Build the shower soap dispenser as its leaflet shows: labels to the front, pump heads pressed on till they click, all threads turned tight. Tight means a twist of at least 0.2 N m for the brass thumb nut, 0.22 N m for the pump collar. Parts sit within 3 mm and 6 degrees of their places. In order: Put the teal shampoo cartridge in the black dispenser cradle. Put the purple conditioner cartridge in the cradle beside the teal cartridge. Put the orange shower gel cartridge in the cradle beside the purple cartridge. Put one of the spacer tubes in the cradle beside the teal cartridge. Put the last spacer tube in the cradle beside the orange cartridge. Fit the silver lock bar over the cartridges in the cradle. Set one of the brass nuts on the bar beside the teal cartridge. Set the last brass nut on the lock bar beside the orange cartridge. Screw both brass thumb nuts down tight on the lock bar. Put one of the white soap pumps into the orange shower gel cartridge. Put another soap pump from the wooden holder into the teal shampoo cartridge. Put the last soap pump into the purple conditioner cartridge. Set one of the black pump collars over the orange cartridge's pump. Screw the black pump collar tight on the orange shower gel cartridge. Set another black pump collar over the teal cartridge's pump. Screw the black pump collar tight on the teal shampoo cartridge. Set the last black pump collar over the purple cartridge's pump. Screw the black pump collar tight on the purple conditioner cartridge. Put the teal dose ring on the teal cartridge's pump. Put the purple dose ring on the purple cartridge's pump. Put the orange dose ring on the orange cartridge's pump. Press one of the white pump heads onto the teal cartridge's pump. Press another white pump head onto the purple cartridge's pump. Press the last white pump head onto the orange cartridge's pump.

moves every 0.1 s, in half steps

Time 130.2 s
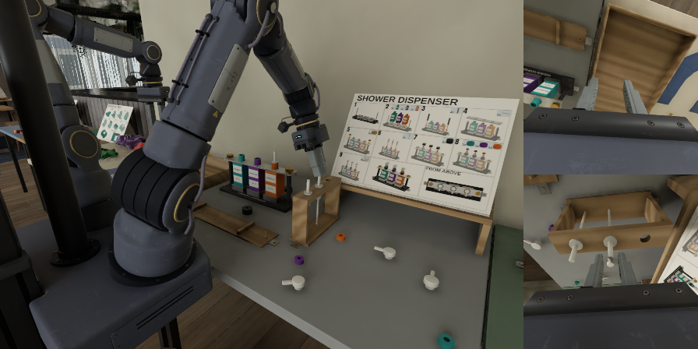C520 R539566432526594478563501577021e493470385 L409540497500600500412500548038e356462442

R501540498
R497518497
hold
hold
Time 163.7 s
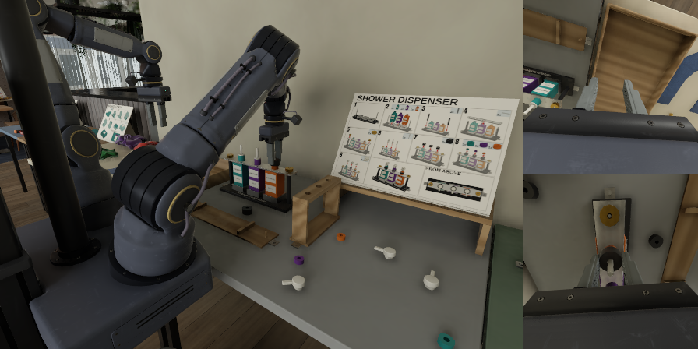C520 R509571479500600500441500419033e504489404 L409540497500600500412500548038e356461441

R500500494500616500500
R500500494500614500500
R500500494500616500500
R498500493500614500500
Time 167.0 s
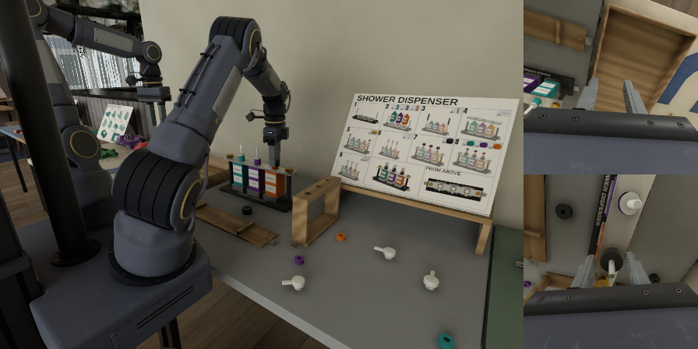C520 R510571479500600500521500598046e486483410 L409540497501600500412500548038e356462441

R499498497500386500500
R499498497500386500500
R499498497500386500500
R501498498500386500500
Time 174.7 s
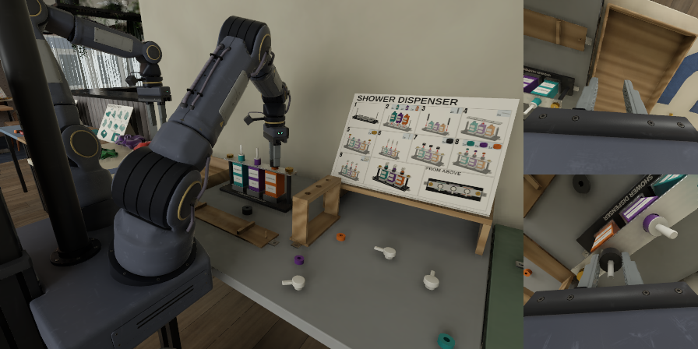C520 R509572479500600500473500596032e491483409 L409540497501600500412500548038e356462441

hold
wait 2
R500498496500544500500
R500498496500586500500
R501500496500588500500
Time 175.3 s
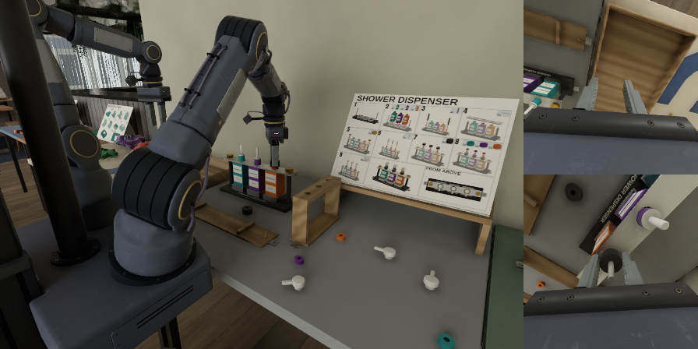C520 R509572479500600500501500600033e488483409 L409540497501600500412500548038e356461441

R504500495500566500500
R502500494500540500500
hold
hold
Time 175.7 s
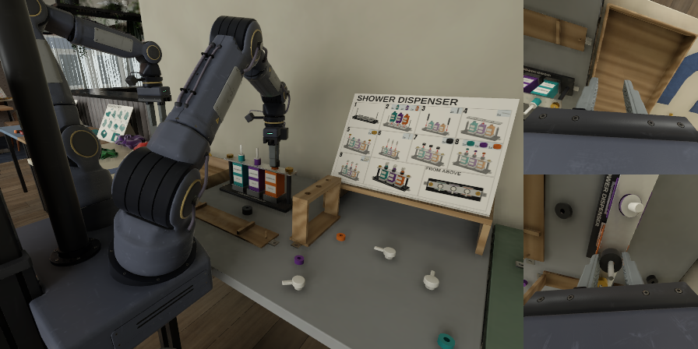C520 R509572479500600500529500596033e486482410 L409540497501600500412500548038e356462441

R502500494500504500513
hold
hold
hold
hold
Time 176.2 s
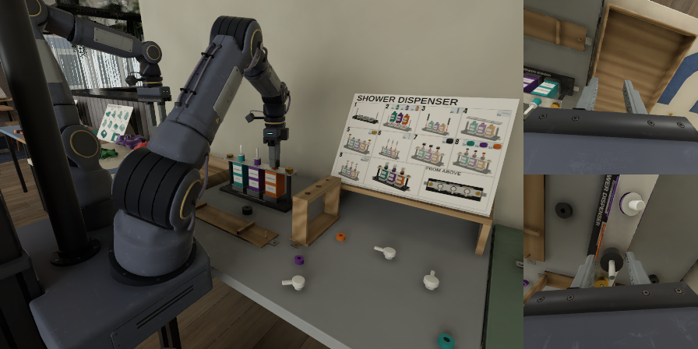C520 R510572479500600500530500595046e487482410 L409540497501600500412500548038e356462441

R501498498500504500500
hold
hold
hold
R499466497
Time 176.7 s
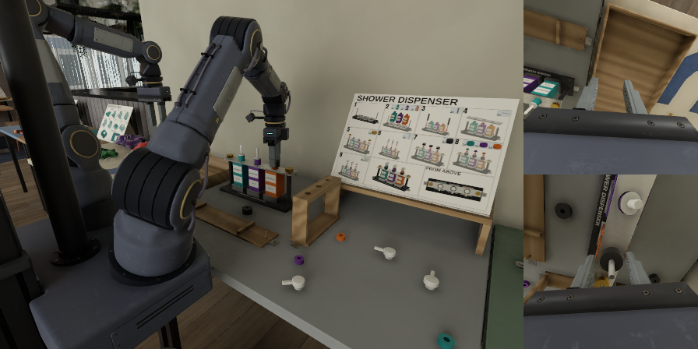C520 R510572479500600500531500595046e486483410 L409540497501600500412500548038e356462442

R501430498500498500500
R508406501499494497500
R519408505498488495500
R552444515497480490500
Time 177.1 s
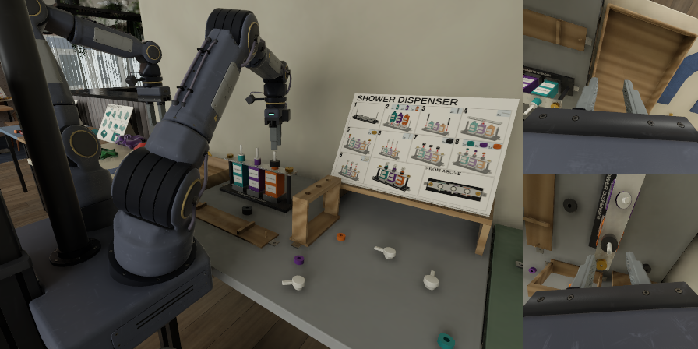C520 R512554480502600499527500596046e485480408 L409540497501600500412500548038e356462441

R582494527497474486500
R595538532497472484500
R591558530499470485500
R582566527499470485500
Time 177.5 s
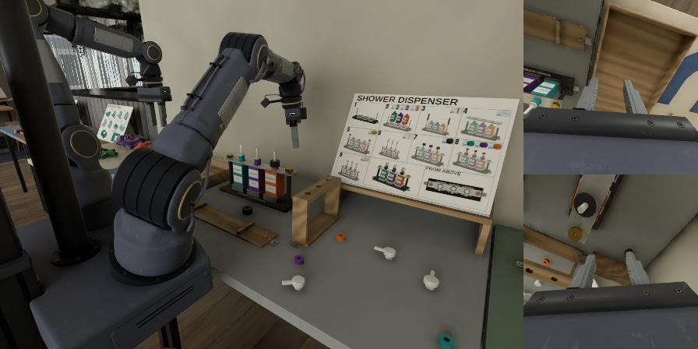C520 R530559487513599499506500600046e491491416 L409540497500600500412500548038e356462442

R580572526500470483500 L500498496
R579576528502470484500
R579576530504470484500
R573578528504472484500
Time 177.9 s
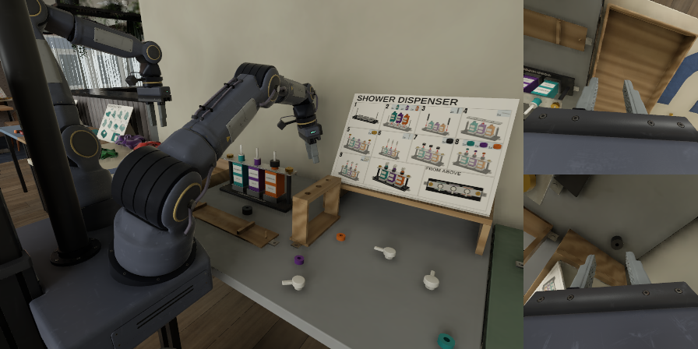C520 R547575493523597503484500599046e497506422 L409540497501600500412500548038e356461441

R565578525506472485500
R549570518505476487500
R532558512504482489500
R516532504503490493500
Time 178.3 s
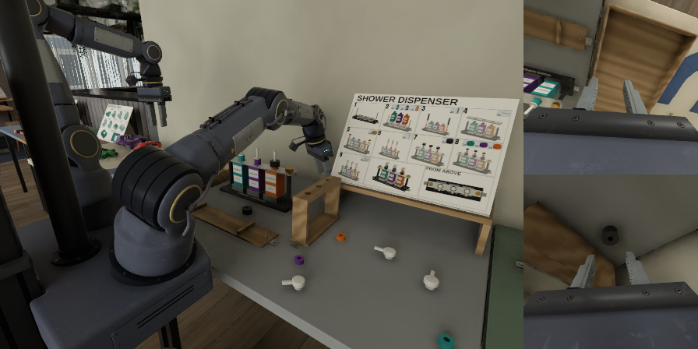C520 R558591498531594511467500594046e501519425 L409540497501600500412500548038e356461441

R504510500
hold
hold
R499536497
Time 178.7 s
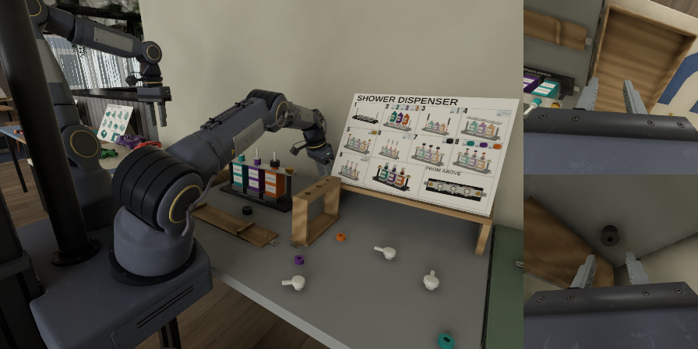C520 R559593498532594512465500594046e501519425 L409540497501600500412500548038e356461441

R497570497
R498566495
R501536498
R499516497
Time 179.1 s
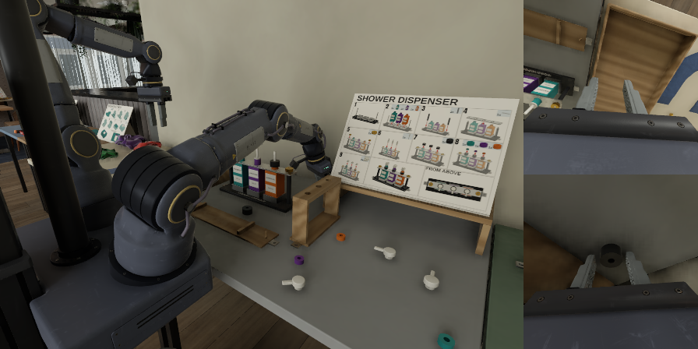C520 R559604498532594511466500594046e502526426 L409540497500600500412500548038e356461441

hold
hold
R499498497502498501476
hold
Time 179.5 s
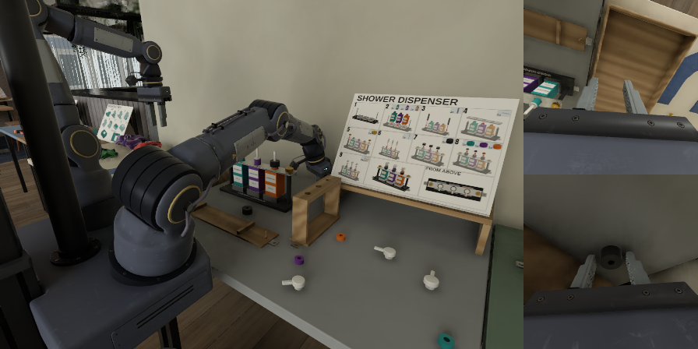C520 R559605498532594512465500594046e502525426 L409540497501600500412500548038e356461441

R501498498500500500500
hold
hold
hold
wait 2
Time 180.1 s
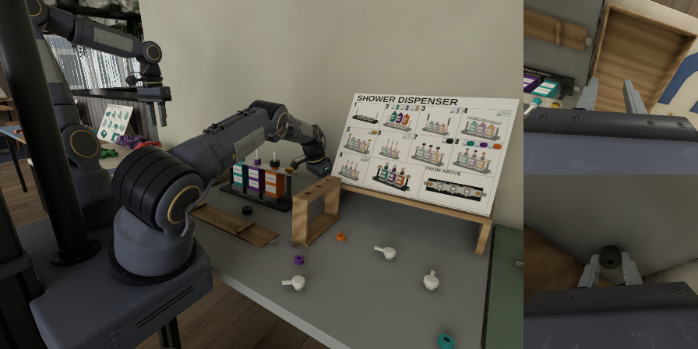C520 R559605498532594512465500594032e502526426 L409540497501600500412500548038e356461441

R494474498500496500500
R487448499500488500500
R465426502500466500500
R443420504500442500500
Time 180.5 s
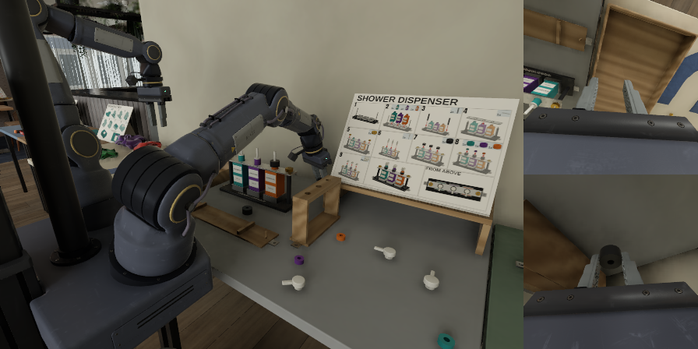C520 R554594498530594518449500586032e501516424 L409540497500600500412500548038e356462441

R422418509500430500500
R413428510499428502500
R407438510499430502500e506446457
R405442509500430500500
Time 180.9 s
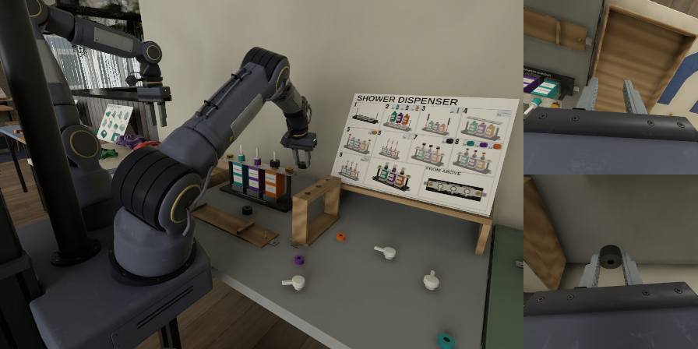C520 R534579501516594530411500546032e501498414 L409540497500600500412500548038e356462441

R404446506500428500500
R399448507499428502500
R399448507499430502500
R395446505499428502500
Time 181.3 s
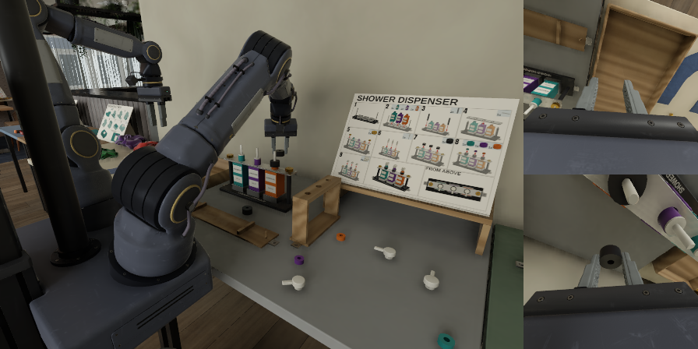C520 R512567503498594534400500494032e501491408 L409540497500600500412500548038e356462441

R396448503500428500500
R400450505500428500500
R398448504500428500500
R403450502499432502500
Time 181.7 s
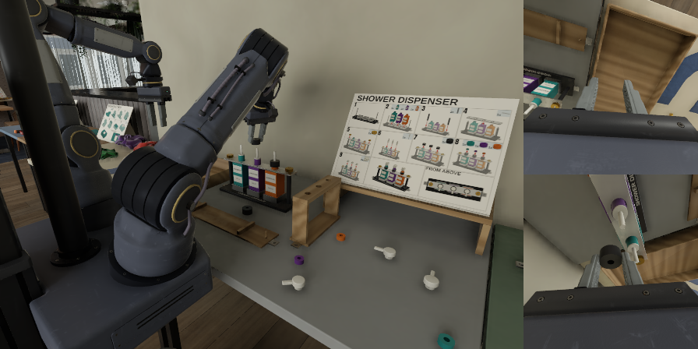C520 R490556504481594528418500443032e499490409 L409540497500600500412500548038e356462441

R419458499499442502500
R438468500500456500500
R464482499502476501500
R488492498502492501500
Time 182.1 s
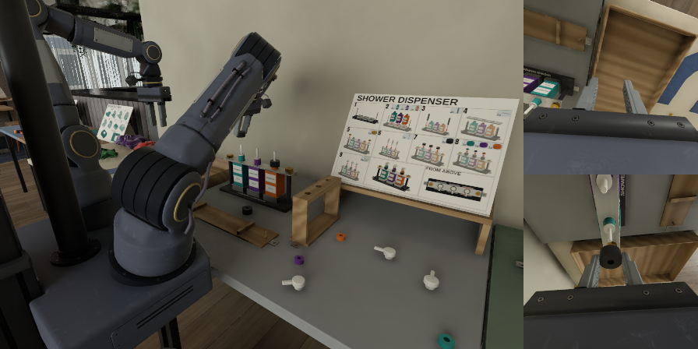C520 R479550504474594522436500423032e496492413 L409540497501600500412500548038e356462441

hold
R501498496500500500500
R501506498
R501534498
